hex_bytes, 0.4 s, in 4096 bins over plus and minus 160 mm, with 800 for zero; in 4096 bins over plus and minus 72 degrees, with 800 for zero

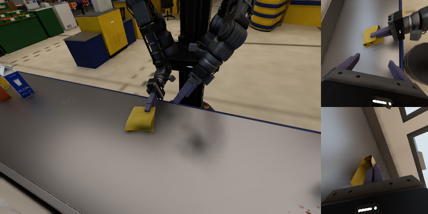R -100 450 482, -32 26 -91, -27 -95 -18, 3. L 51 375 465, -58 81 -6, 44 38 81, 100. Camera 1329, -7 67 74, 100 10 0

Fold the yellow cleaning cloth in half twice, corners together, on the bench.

7BB6717629918A9694FFF80580180080080080016B
